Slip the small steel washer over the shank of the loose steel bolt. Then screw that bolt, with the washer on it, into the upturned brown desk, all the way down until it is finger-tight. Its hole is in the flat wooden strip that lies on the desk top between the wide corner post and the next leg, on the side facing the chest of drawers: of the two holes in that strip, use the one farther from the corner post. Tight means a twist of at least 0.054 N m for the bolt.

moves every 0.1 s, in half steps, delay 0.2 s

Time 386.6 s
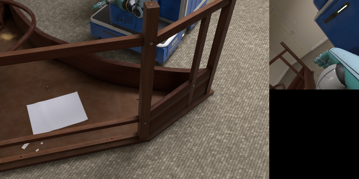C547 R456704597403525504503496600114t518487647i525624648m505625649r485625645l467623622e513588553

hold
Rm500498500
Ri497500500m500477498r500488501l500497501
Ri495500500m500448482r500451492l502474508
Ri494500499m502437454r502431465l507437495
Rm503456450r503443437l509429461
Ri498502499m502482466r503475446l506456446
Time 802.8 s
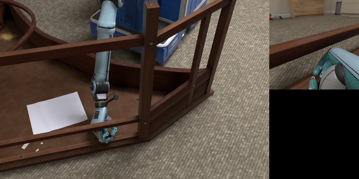C547 R478814460549582470447501415003t521540628i521571630m508552588r488548579l475547571e477677561

R500498500
hold
hold
Rt500503500i501496500
Rt500505500i501494500
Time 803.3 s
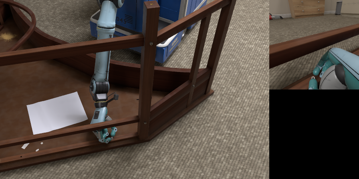C547 R478814460549582470448500415003t521540628i521571630m508552588r488548579l475547571e477677561

hold
R500500500500502500500t500504500i501494500
Rt500500499i500498499
Rt501505496i501495496m500500498r500500498l500500498
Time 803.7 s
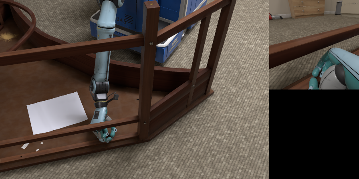C547 R478814460549582470448500415000t521544629i522566630m508552588r488548579l475547571e477677561

R502500499500502500500t501510493i501491493m500500496r500500496l500500497
R501500502500504500500i502491494
R501498502500520500500t501507497i501494497m500500496r500500496l501501497
R502498503500536500500t501505497i501495497m500500496r500500497l501501497
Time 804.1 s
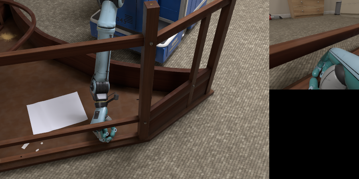C547 R478814460549582469447500415000t521543628i522565630m508552586r488548577l475547570e478677561

R502498503500548500500t501506497m500500496r500500497l501501497
R504500505500552500500t502507496i502493496m500500496r500501497l500500497e553494506
R505500503500552500500t502508496m500500496r500501497l500500497
R505500503500554500500t502510495i502491495m500500496r500501497
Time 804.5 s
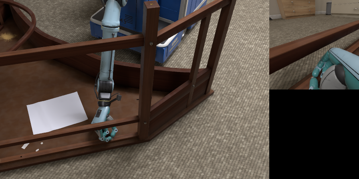C547 R478814460544582462434500425000t520544628i522565630m508552581r489548572l475548566e482677563

R504500502501558502500t502511495i501490494r499501497l500501497
R506498501501562502500t502512494i501489493m500501498
R506500501501566502500r499501498
R507500502501570502500m500501499r500502499l500501499
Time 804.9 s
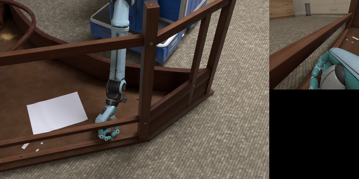C547 R478814460530581450414501449000t520544628i523565630m508552576r488549569l475548562e491675561

R506500501501572502500
R507500499501570502500
R506500501501560502500
R506500501503538500500
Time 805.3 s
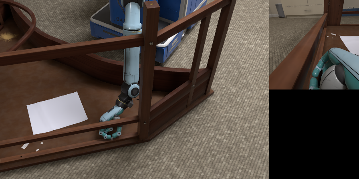C547 R478814460509581442401501486000t520543628i522565630m508553575r488551567l474550561e502675555

hold
R500500500503506500500
Rt502510495i502492495r500501499
Rt502506497i501495497
